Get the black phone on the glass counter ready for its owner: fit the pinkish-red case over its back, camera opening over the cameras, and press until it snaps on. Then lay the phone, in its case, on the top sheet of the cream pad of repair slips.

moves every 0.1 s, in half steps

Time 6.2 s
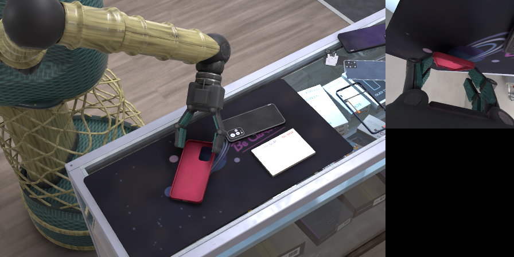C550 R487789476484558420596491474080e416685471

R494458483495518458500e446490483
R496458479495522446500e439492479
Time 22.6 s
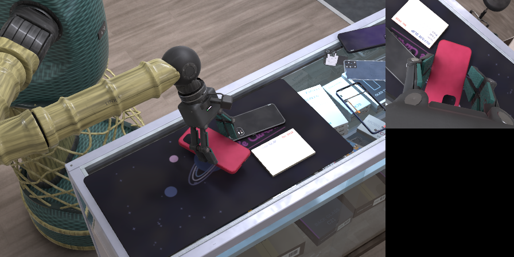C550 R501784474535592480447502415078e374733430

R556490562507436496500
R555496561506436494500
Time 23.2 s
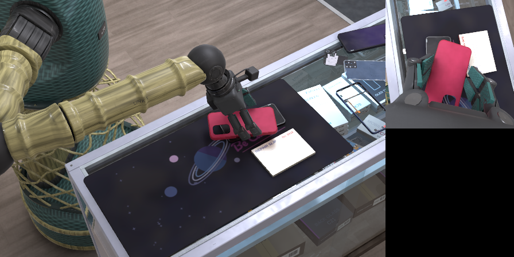C550 R519785494541590512515507401078e387731432

R538512547504452496500
R527508535504466496500
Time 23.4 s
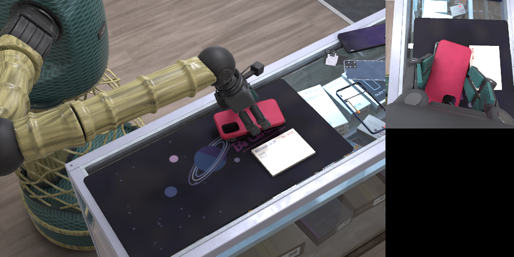C550 R522786498540590518528507404078e392731432

R517506523503480497500
R506502511501490499500
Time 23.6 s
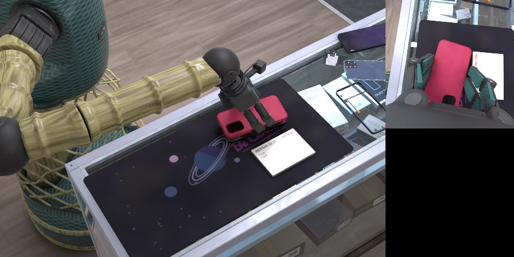C550 R524787500539589523537508407078e394731433

R501500504
hold
hold
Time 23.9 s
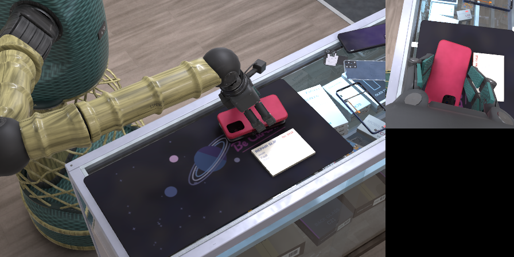C550 R524787501539589523538508408078e394731433

R500502500
R499506499
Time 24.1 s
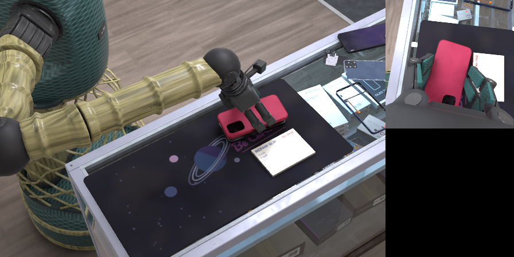C550 R524787501539589523538508408078e394731433

R497508500
R497510500
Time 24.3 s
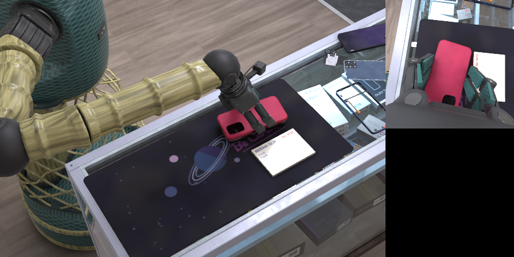C550 R524788500539589523538508408078e394732433

R497510500500498500500
R497510500
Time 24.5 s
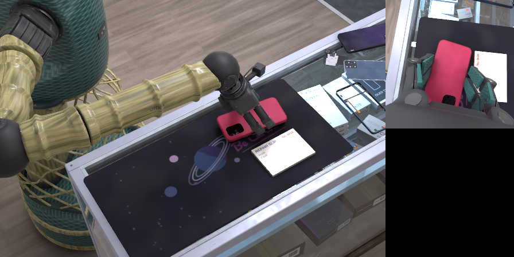C550 R523789500539589524538508408078e394732432

R497510500
R499510501
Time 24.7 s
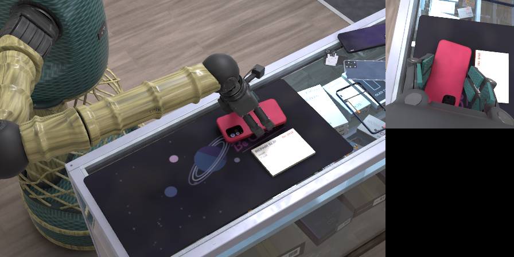C550 R523790500539589524538508408078e394733432

R501508501
R501508501
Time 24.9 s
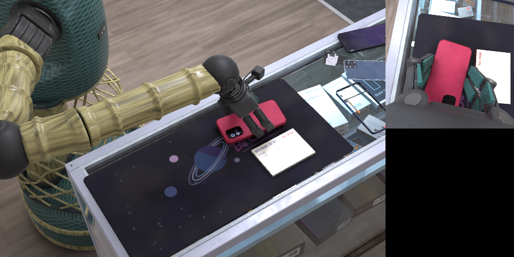C550 R523791500539589524538508408078e394733432

R499506501
R499506501
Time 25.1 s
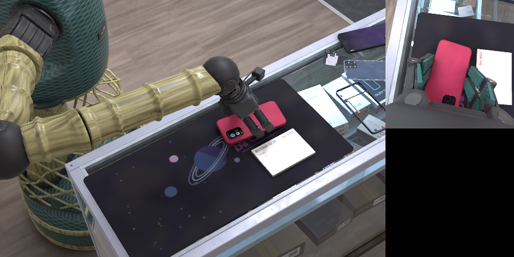C550 R523792500539589524538508408078e394733432

R500506500
R501500501
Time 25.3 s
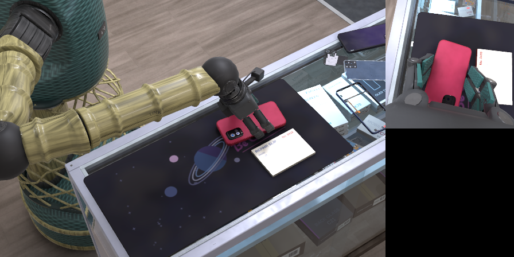C550 R523792500540589524538508408078e394733432

hold
hold
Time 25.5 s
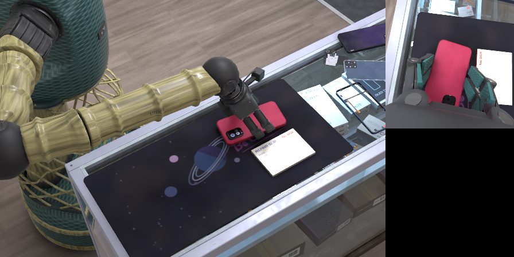C550 R523792500539589524538508408078e394733432

R499498501
hold
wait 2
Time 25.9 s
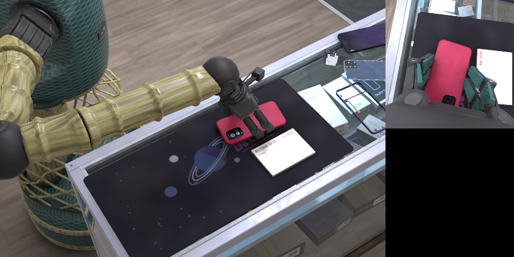C550 R523792500539589524538508408078e394733432

R501500504
R503500508
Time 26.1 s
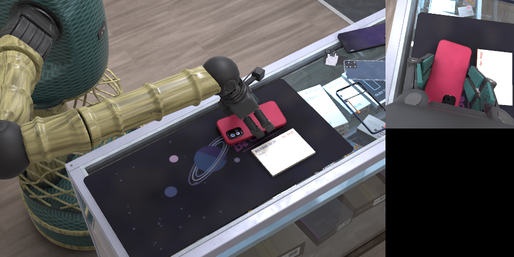C550 R523792500539589524538508408078e394733432

R503500511
R504500513
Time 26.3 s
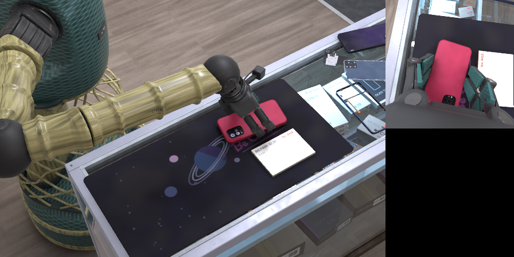C550 R524792502539589524538508408078e395732433

R504498513
R504498513
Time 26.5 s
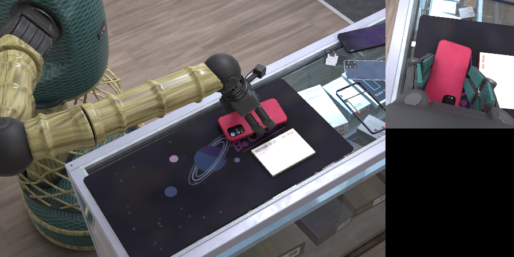C550 R524792503539589524538508408078e396732433

R503498511
R503502508496500501500
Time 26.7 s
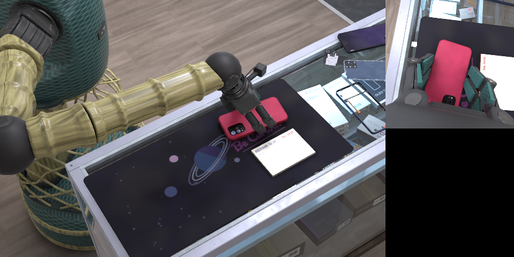C550 R525792504539589523538508408078e397731433

R500504506490500501500
R500506506489500500500
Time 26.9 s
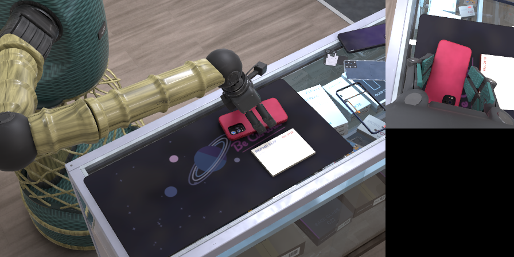C550 R525793504538590519538504408078e398729434

R501506504492500500500
R500504503494500500500
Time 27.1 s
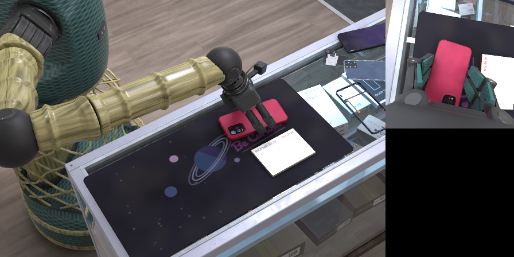C550 R525794505538591517538501408078e399728435

R500504503
R499506501
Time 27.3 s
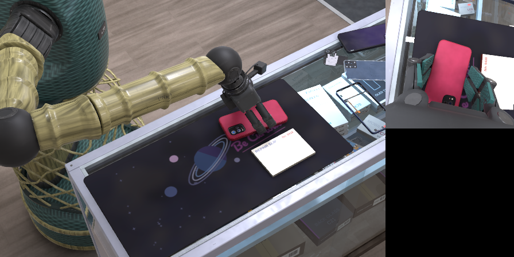C550 R525794505539591516538500408078e400727435

R500506500
R500508500
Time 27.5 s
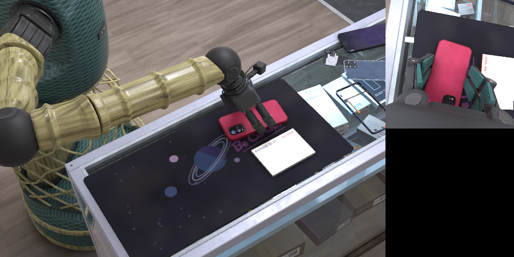C550 R525794505539591516538500408078e399727435

R500512500
R500514500
R500516500
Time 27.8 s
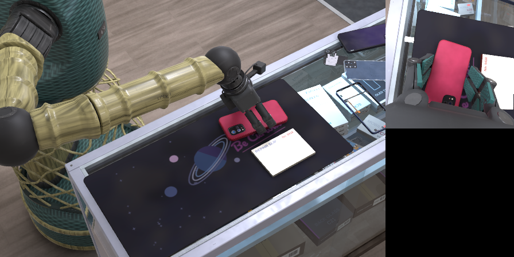C550 R525795505539591516538499408078e400727435

R500500500501500501500
hold
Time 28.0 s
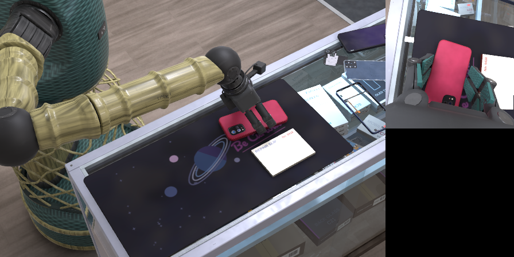C550 R525794505539591516538500408078e399727435

hold
hold
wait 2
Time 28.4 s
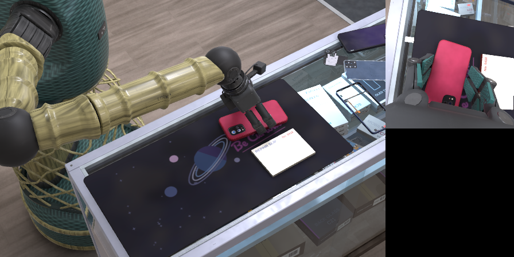C550 R525794505539591516538500408078e399727435

R500494500
R501486499
